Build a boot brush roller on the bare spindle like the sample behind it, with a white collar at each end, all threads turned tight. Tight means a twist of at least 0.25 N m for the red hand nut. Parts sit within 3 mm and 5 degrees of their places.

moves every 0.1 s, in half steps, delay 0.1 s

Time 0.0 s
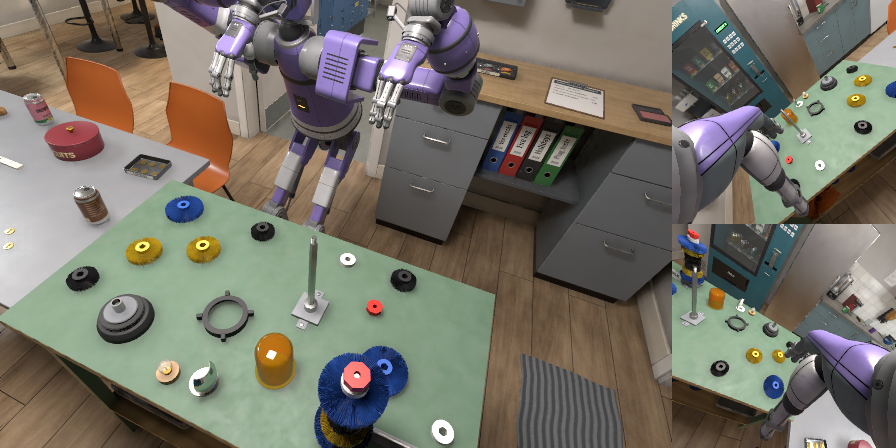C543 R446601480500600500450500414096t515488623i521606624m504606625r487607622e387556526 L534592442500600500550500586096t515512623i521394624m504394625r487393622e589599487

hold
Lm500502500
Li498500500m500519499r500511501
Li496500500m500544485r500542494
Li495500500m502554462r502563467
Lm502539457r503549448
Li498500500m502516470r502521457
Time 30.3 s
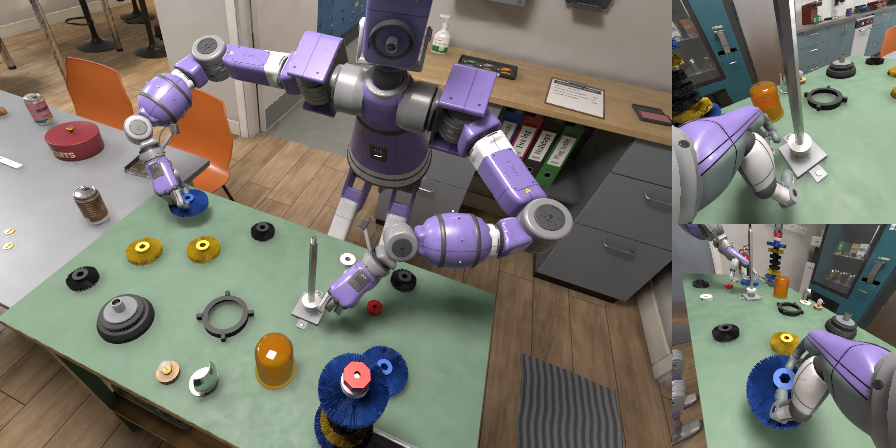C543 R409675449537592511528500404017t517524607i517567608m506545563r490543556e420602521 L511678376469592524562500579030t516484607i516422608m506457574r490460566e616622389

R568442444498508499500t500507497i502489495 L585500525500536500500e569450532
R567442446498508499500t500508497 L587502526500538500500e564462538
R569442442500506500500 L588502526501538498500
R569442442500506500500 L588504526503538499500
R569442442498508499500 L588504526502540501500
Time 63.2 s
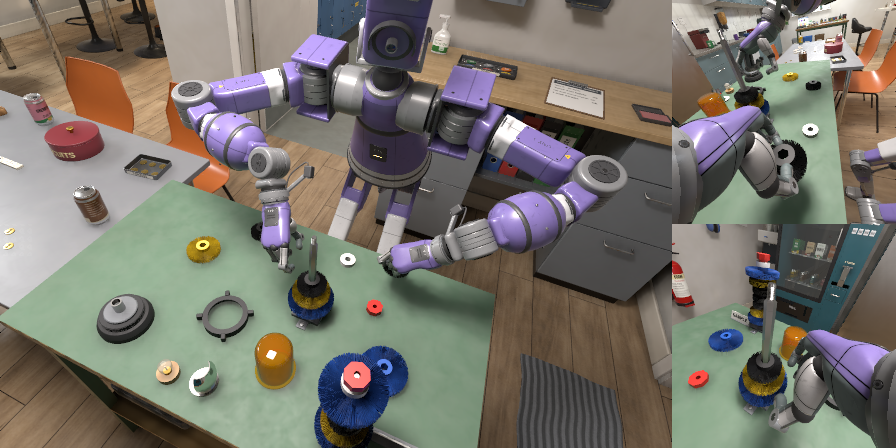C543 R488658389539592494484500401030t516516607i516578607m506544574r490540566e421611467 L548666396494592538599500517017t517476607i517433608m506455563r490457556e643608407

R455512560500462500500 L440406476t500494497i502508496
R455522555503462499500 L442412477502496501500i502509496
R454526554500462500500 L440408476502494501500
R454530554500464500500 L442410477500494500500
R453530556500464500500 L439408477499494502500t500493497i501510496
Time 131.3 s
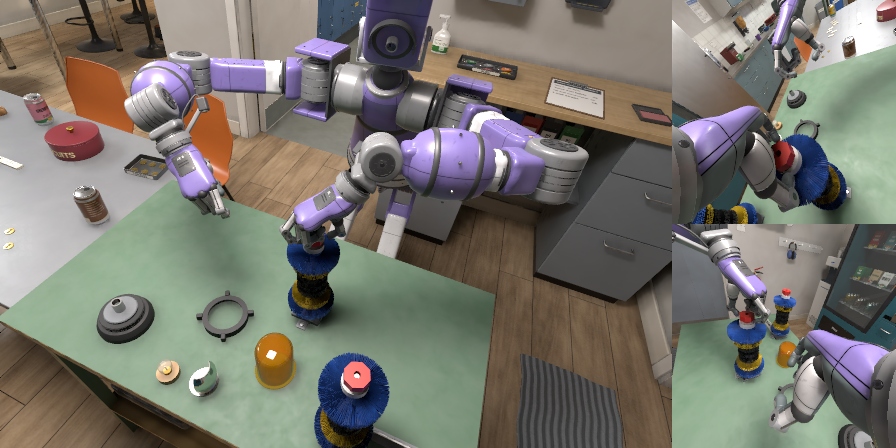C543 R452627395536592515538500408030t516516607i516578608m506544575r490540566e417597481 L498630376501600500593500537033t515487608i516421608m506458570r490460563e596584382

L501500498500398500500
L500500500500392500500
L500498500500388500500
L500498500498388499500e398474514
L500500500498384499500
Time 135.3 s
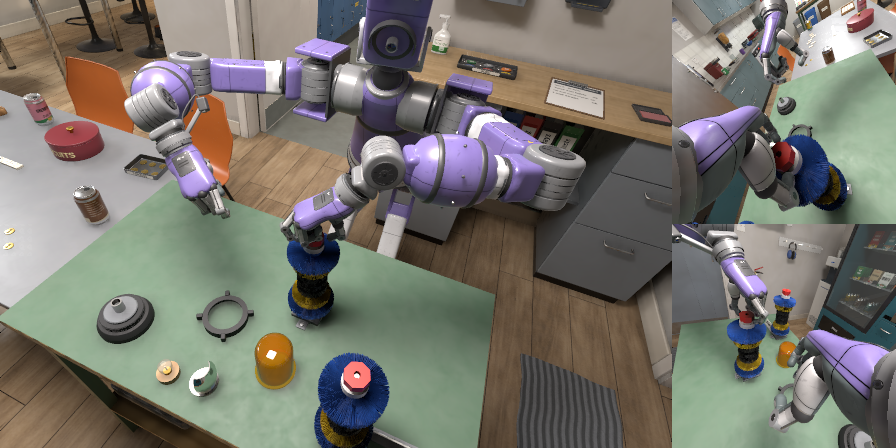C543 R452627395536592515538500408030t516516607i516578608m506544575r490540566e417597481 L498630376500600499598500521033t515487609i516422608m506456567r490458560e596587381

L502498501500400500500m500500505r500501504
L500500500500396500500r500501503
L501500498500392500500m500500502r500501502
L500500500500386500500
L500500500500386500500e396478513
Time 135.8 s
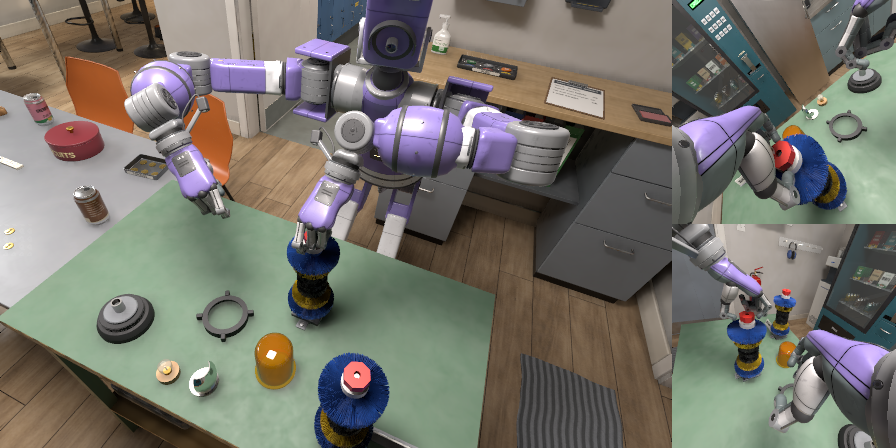C543 R452627395536592515538500408030t516516607i516578608m506544575r490540566e416597481 L499630376500600500540500591032t516485608i516422608m506456574r490460566e586576383

L499500502498386499500e393474523
L501500503499386497500t500498499i500501499e397472532
L501500503501386498500t501493499i501507500e402472539
L501500503501388498500t501488499i501511500e412468547
L501498503501424498500t501489499i502512500e441476536
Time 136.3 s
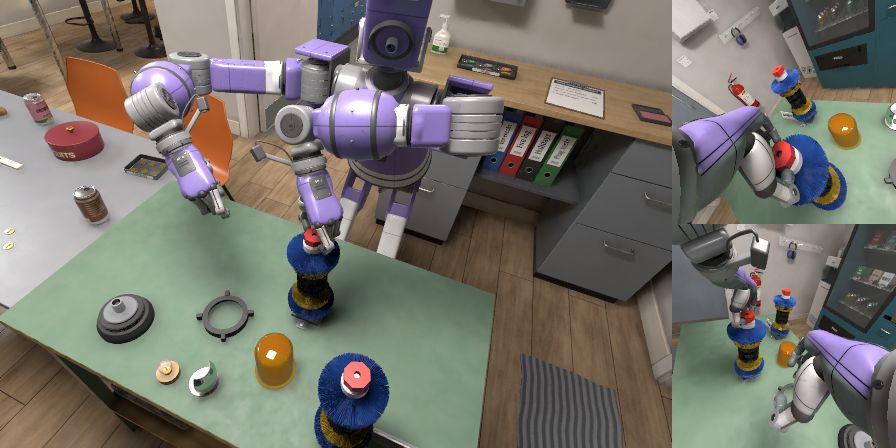C543 R452627395536592515538500408030t516516607i516578608m506544575r490540566e416597481 L499630376499600500441500580025t517481607i516426608m506456574r490460566e560570389

L499498502t500497500i501505500
L500500500500494500500t500498498i501505497m500500498r500499499
Lt501493497i501510495m500500497r500500497
L499500502t502489496i502512494m500500497
Li502511495m500500497r500500497
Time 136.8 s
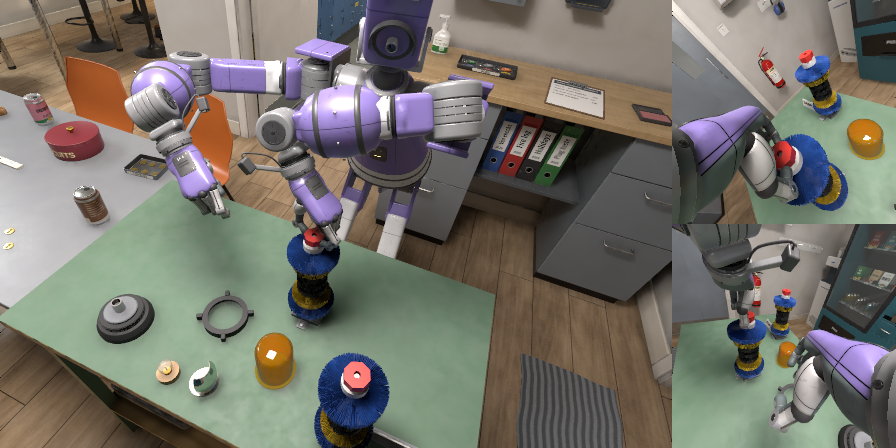C543 R452627395536592515538500408030t516516607i516578608m506544575r490540566e417597481 L499630376500600500423500564021t516479607i517430608m506456572r490460564e552567394

Lt502487496i503514494m500500497r500500497
L500500500500514500500i502514494m500500497
L498500499500548500500m500500497r500499497
L498500499500580500500e555482487
L499500497500600500500m500500497r500499497
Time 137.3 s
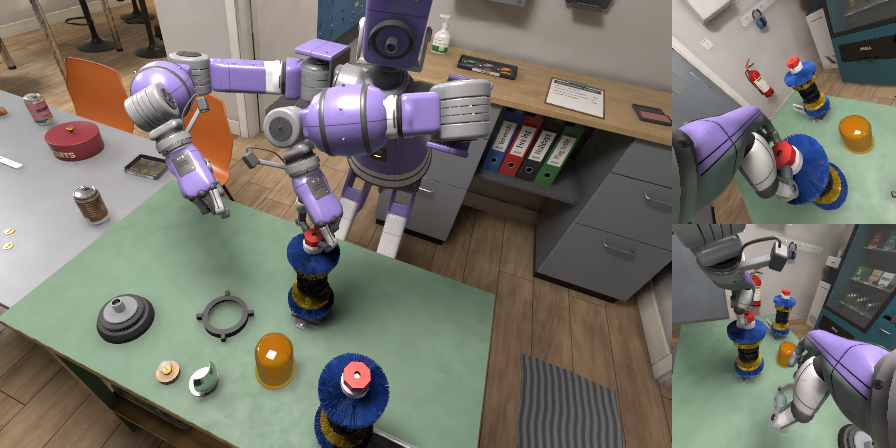C543 R452627395536592515538500408030t516516607i516578608m506544575r490540566e417597481 L499630376500600500440500580021t516478607i517430608m506456567r490459559e555566393

L498500499500610500500e590492479
L498500499500612500500m500500497r500499498
L498500499500610500500e600520478
L497500501500610500500
L497500501500610500500e591538485
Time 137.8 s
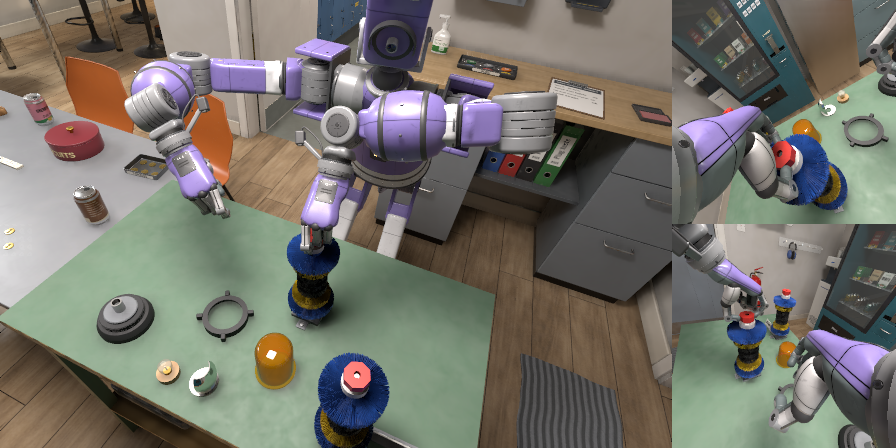C543 R452627395536592515538500408030t516516607i516578608m506544575r490540566e417597481 L499630376500600500536500593021t516478607i517430608m506456563r490458556e579566387

L497500501500604500500
L496500503500598500500
L496500503500596500500e536546488
L496500503499592502500
L496498503499592502500e496574479
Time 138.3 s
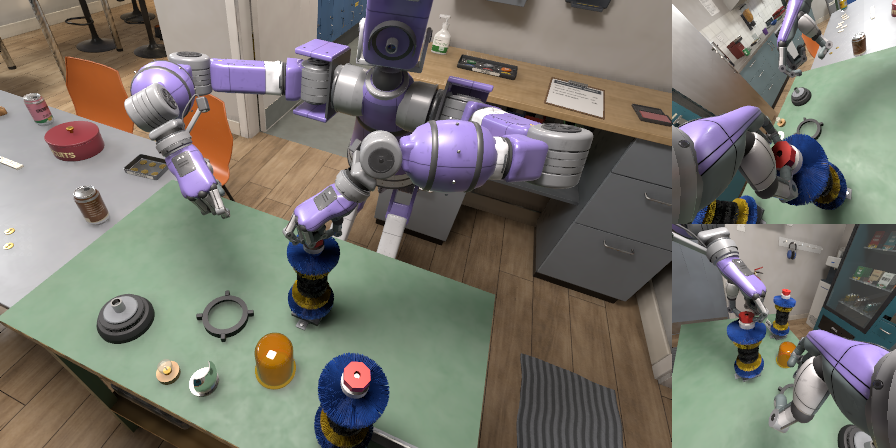C543 R452627395536592515538500407030t516516607i516578608m506544575r490540566e416598481 L499630376500600500596500528021t516478607i517430608m506456563r490458556e596577384

L496500503500598500500e470590476
L496500503500600500500
L497500505500598500500
L500498504500578500500t498492498i501508497m500499500
L499500502501546498500t498499500i500501500m500499500
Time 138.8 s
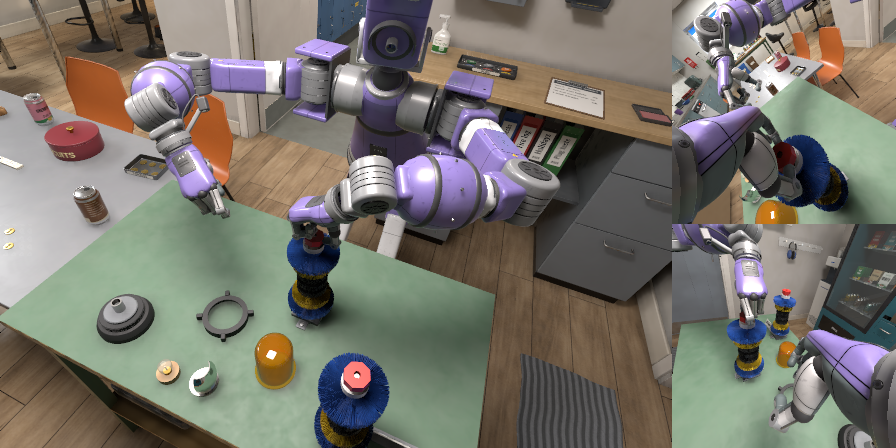C543 R452627395536592515538500407030t516516607i516578608m506544575r490540566e416597481 L498630376499600500584501445020t521479607i517431608m506456563r490458556e588594379

Lt499501500i500498500m500501500
Lt499502500i500497500m500501500
Lt498503500i499496500
L500502500t497503500i499496500
L500502500500490500500t498507502i499493501m500500503r500501503
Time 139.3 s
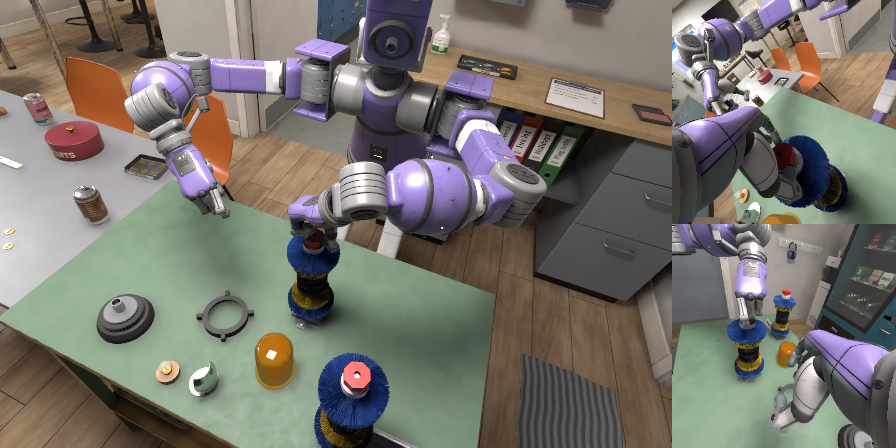C543 R452627395536592515538500408030t516516607i516578608m506544575r490540566e417597481 L498630376500600500576500435025t519481607i516427608m506456563r490458556e583596379

L500502500500466500500t498504500i499494500m500500506r500501505e533486502
L501502498500438500500t498501500m500500506r500501505
L503500499500416500500i500499500m500500506r500501505
L503500499500406500500m500500505r500501504
L500498500500404500500m500500504r500500503
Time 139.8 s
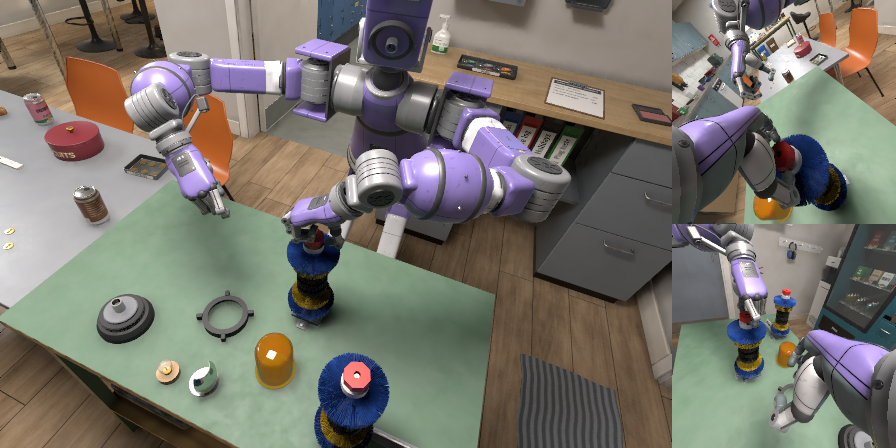C543 R452627395536592515538500408030t516516607i516578608m506544575r490540566e417597481 L498630376500600500598500480032t516485608i516421608m506457571r490460563e592592380

L500498500500404500500r500500502e515446513
L502500501499406502500
L502500501499404502500
L500498500502400501500
L498498499502392501500
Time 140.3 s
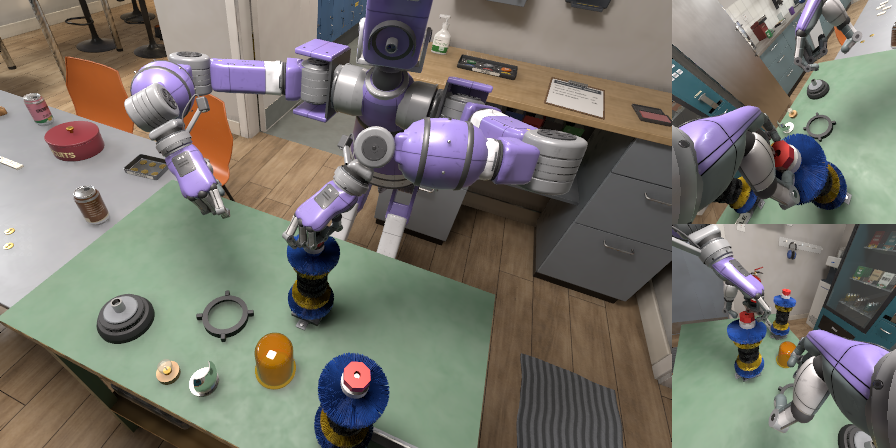C543 R452627395536592515538500408030t516516607i516578608m506544575r490540566e416598481 L499630376500600500577500563031t516485608i516421608m506457574r490460566e594580382

L498500499500390500500
L500500500498386499500
L502500501498384499500e393478518
L501500503501386498500e397480525
L501500503501388498500t501496499i501505499e403474535
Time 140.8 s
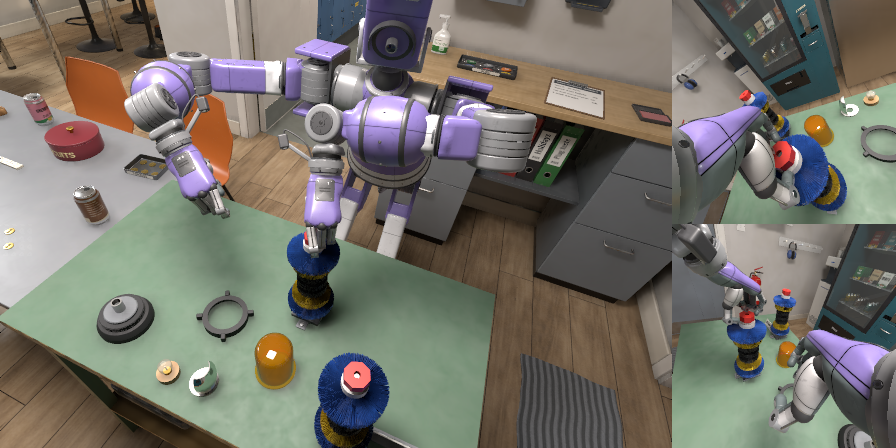C543 R452627395536592515538500408030t516516607i516578608m506544575r490540566e416598481 L499630376499600500486500599031t516485608i516421608m506457574r490460566e572573385

L501502503501388498500t501490498i501510499e408468545
L498500503501408498500t501489499i501511500e427478540
L498498503498454499500t500493500i501512500
Lt499502500i500502499
L502500501t500498498i501506496m500500498r500500498
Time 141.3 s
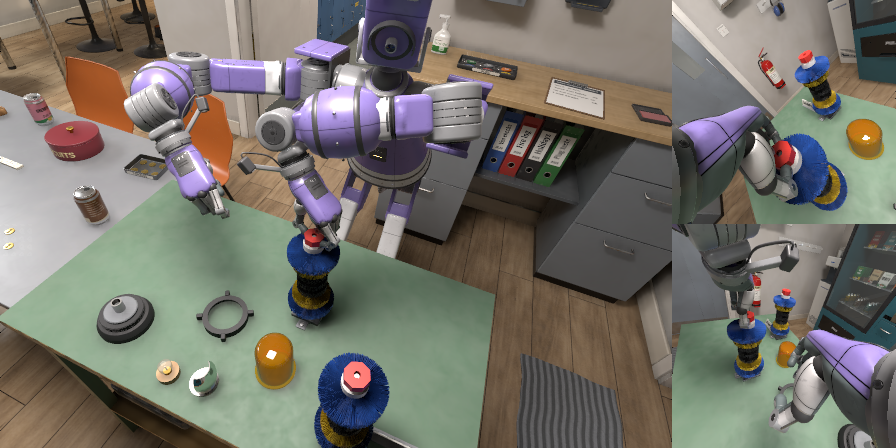C543 R452627395536592515538500408030t516516607i516578608m506544575r490540566e416597481 L499630376500600499423500564020t516478607i517430609m506457574r490460566e552567393

Lt501491496i502510494m500500497r500500497
L499500502502518501500t501489497i502511495m500500497
L498500499502552501500t501488497i502513495m500500497r500500497
L499500497500582500500t500487496m500500497r500500497e555482487
L499500497500602500500m500500497
